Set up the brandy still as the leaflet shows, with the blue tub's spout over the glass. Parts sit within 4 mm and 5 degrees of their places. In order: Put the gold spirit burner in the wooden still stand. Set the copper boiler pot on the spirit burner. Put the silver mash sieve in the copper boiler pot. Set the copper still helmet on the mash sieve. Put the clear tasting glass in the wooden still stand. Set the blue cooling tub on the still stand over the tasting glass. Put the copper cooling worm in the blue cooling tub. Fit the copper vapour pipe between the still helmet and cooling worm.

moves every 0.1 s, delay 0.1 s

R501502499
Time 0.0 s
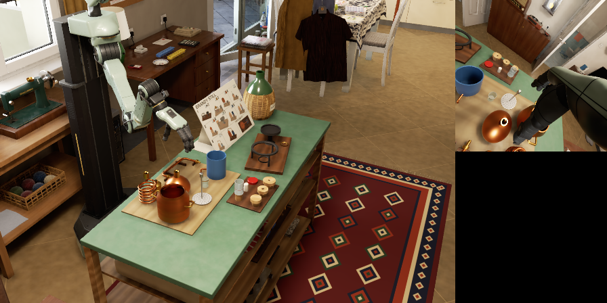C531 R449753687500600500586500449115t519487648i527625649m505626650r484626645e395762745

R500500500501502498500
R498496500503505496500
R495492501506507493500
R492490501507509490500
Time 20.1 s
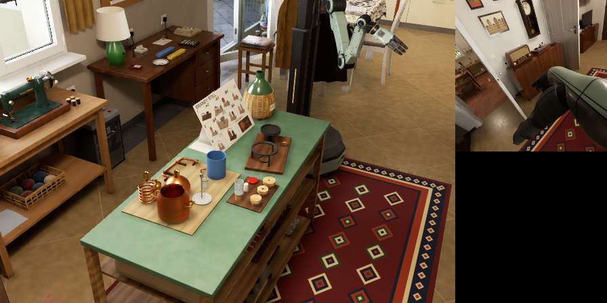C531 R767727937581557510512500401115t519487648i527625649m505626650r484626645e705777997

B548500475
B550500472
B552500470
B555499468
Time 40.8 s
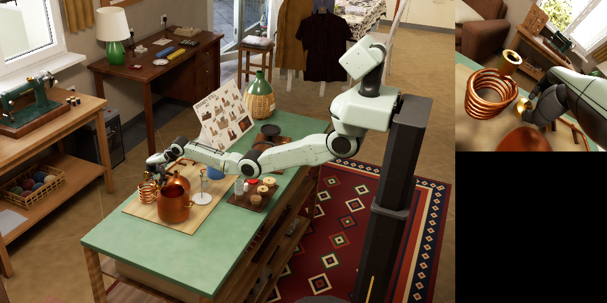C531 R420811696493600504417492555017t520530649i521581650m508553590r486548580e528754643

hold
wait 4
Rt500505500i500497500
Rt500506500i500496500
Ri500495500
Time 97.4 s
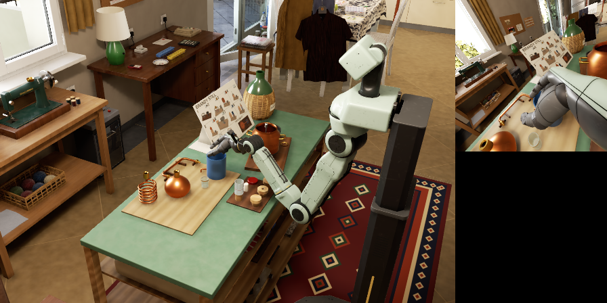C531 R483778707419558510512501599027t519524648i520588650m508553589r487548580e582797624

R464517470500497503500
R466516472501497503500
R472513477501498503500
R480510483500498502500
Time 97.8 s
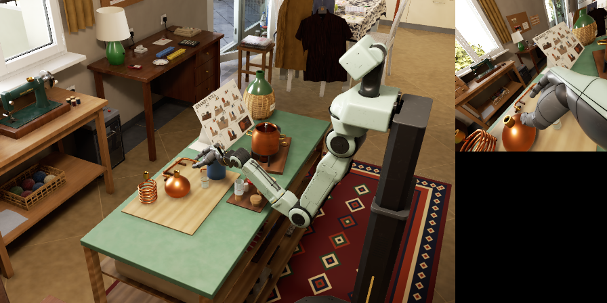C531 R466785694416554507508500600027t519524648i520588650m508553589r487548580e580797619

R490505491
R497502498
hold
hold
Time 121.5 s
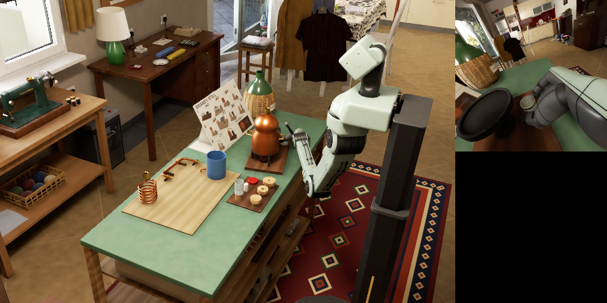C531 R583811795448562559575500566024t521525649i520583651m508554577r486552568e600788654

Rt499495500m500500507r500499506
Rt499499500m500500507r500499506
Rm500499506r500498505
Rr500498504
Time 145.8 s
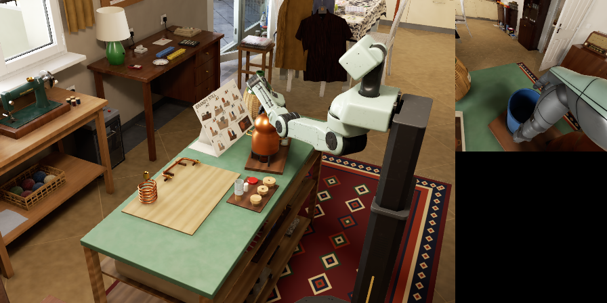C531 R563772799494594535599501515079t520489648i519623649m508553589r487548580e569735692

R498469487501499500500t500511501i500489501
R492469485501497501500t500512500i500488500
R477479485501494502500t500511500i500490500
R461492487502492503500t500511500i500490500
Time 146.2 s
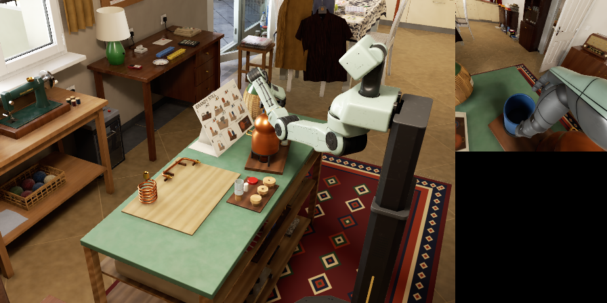C531 R561758794492593536598502517063t520500649i519611650m508553589r487548580e568738690

R452502488503490504500t500511500i500490500
R449507489503488504500t500511500i500489500
R448509489504488504500t500510500i500489500
R449508488504488505500t500510500i500490500
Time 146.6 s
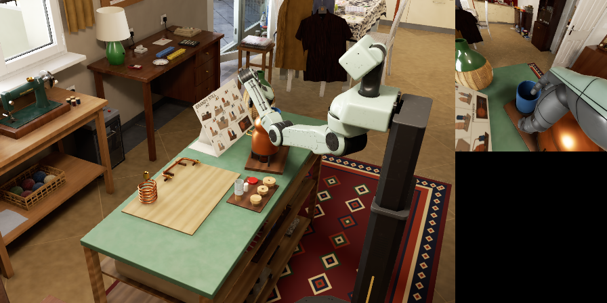C531 R541757789482591538595506532043t520513649i520598650m508553589r487548580e561742685

R450509484504488505500t500508500i500495500
R451509481504488505500t500502500i500496500
R454509477504487505500t500498500i500499500
R456508473504487505500t500503499i500494499m500500499r500500499
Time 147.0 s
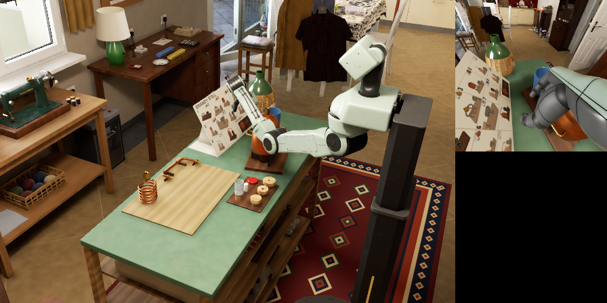C531 R518761782469587539587509549029t520523649i520590650m508553589r487548580e555748677

R459509469504487506500t500501500i500499500m499500500r500500501
R461509465504488506500t500503500i500497500r500501500
R465509462503488505500i500502500m500500501r500500501
R467508460503488505500
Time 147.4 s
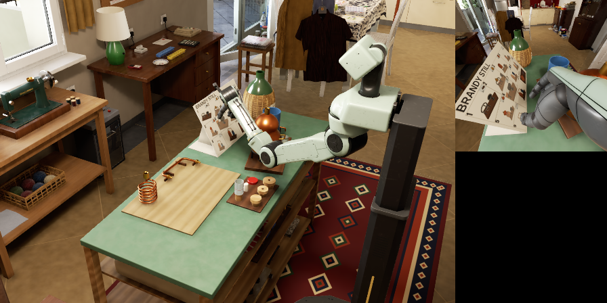C531 R496764766453581536573512567027t520524649i520587650m507553589r487549580e552762664

R469508458504488505500
R469509457504488504500
R469509457503488504500
R469509458503488505500
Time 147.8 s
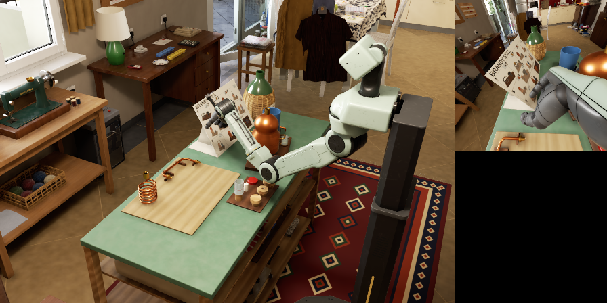C531 R481767747442575531558512580027t520524649i520588650m508553590r487548580e552772652

R470509458503488505500
R470509458503488505500
R470509458503488505500
R470509457504488505500
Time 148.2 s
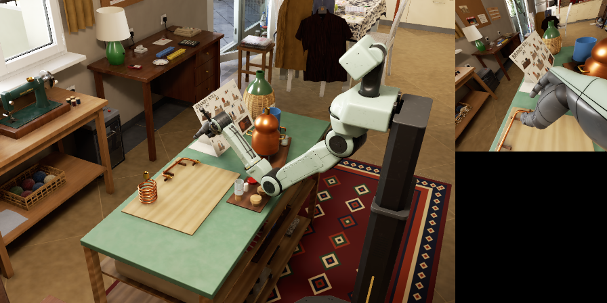C531 R469770730433570524544511589027t520524649i520588650m508553590r487548580e553778643

R469509457504488505500
R469509458503488505500
R470509458503488505500
R470510457503488505500
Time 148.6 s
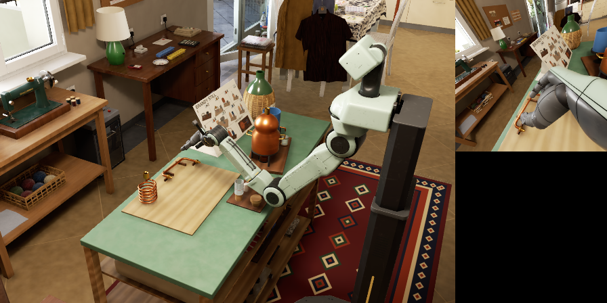C531 R454773710425564515526508596027t520524649i520588650m508553590r487548580e555783634

R469509458504488505500
R469509458504488505500
R470509458503488505500
R472509461503489504500
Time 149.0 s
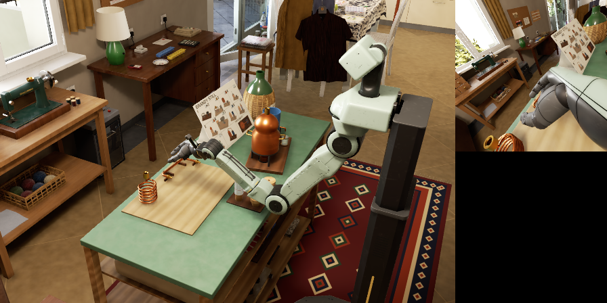C531 R438777688418557503506503600027t520524649i520588650m508553590r487548580e556787624

R477508469503491503500
R483505477502493503500
R491503488
R498501497500499501500
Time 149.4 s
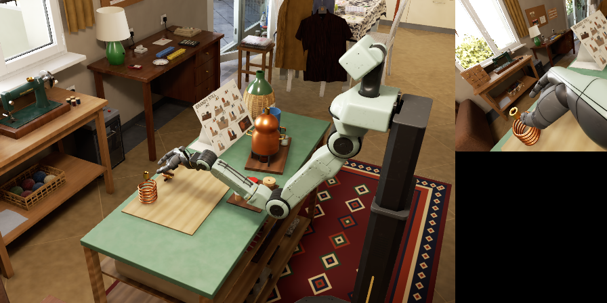C531 R429779676416554495494499600027t520524649i520588650m508553590r487548580e556787621

hold
hold
hold
hold
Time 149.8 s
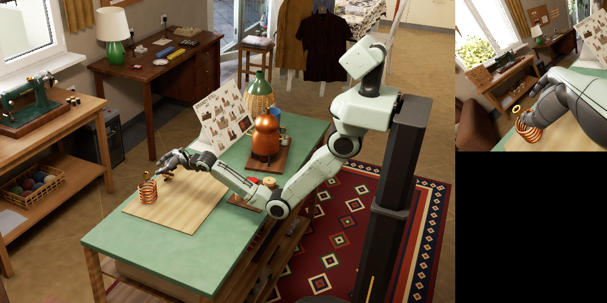C531 R428779675415553495493499600027t520524649i520588650m508553590r487548580e556787621

hold
R490508499499499500500
R480514498
R476516498
R476516498
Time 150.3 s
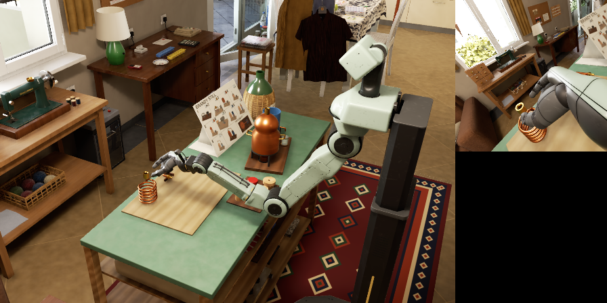C531 R423783675416553493492500600027t520524649i520588650m508553590r487548580e553786622

R481512498500500501500
R487509499
R493505500
hold
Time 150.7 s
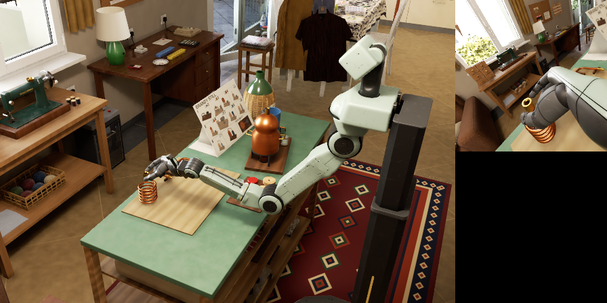C531 R415788674415552493492500600027t520524649i520588650m508553590r487548580e548782622

hold
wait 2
R500502500
hold
hold
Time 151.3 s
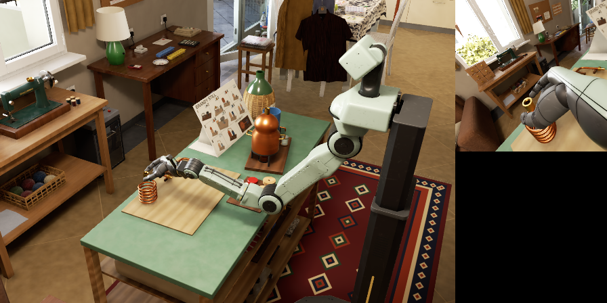C531 R415788674415552493492500600027t520524649i520588650m508553590r487548580e548782622

hold
Rt500504500i500498500
Rt500505500i500496500
hold
Rt500504500i500496500
Rt499504500i500496500
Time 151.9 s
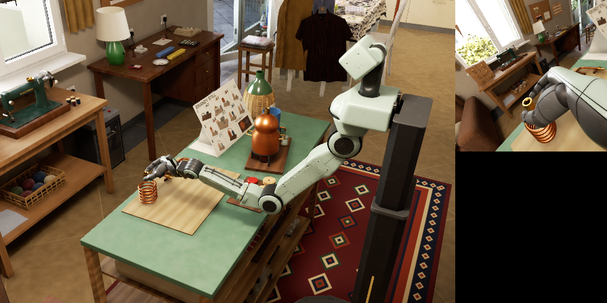C531 R415788674415552493492500600020t520529649i520585650m508553590r487548580e548782622

Rt499504500
Rt499504500i500496500
Rt500504500i500496500
Rt500504500i500496500
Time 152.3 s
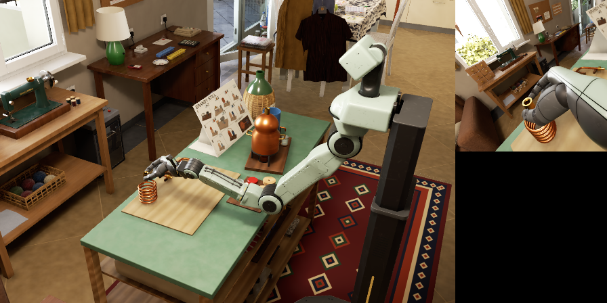C531 R415788674415552493492500600014t519533649i520581650m508553590r487548580e548782622

Rt500499500i500496500
Rt500499500i500496500
R500501500i500496500
Rt500502500i500499500
Rt501507499i501496499m500500499r500500498
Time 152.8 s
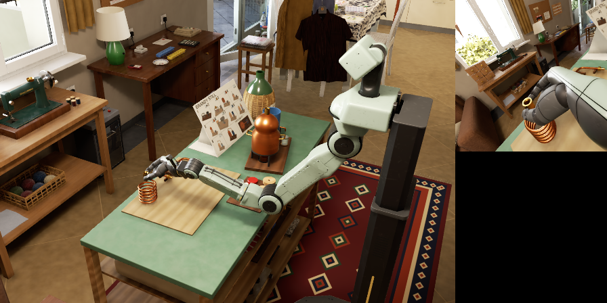C531 R415788674415552493492500600012t519533649i521576650m508553590r487548580e548782622

Rt501511497i501491497m500499496r500500496
Rt501513496i502488496
Rm500500496r500500496
Rt501513497i502488497m500500496r500500497
Rm500500496r500500497
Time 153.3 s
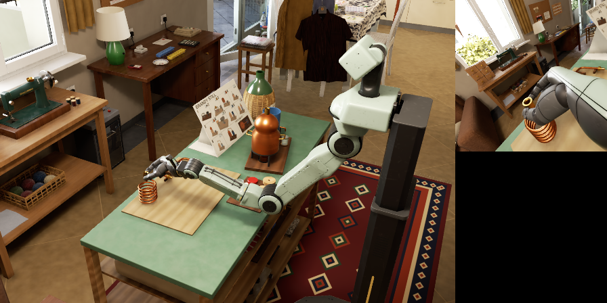C531 R415788674415553493492500600009t519536648i521575649m508552586r487548576e548782622

Rm500500496r500500497
Rm500500496r500501497
R500495501
R501485501m500500496r500501497
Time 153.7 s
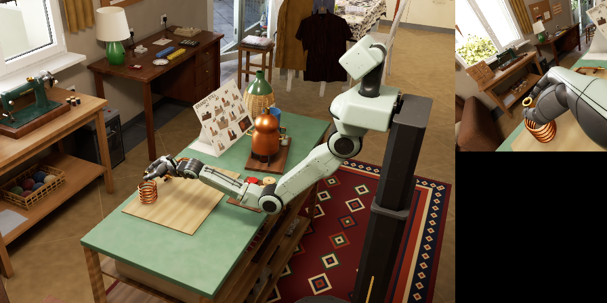C531 R415788674415553493492500600009t519536649i521575650m508552581r487549572e548782622

R506478506500501500500
R514477513500503500500m500501497r500501497
R521479522500504500500
R528482529500504500500
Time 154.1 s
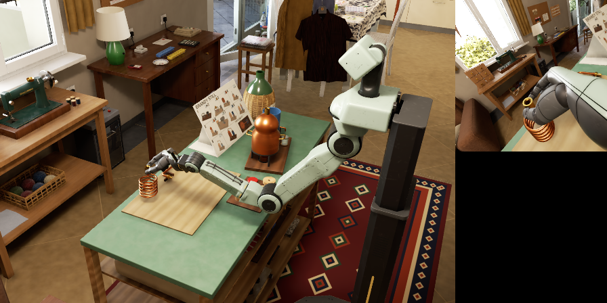C531 R418780677415553495494500600009t519536649i521576650m508553577r487550569e548782623

R532484533500505500500t503512497m500501499r500502499
R534484534500506500500
R534482534500506500500
R534482534500506500500
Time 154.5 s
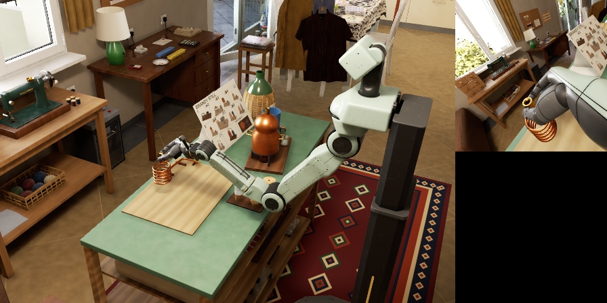C531 R432772691415553502502500600010t519536649i521576650m508554576r487552567e553784628

R534482534500505500500
R533482534500505500500
R534481534500506500500
R534480534500506500500
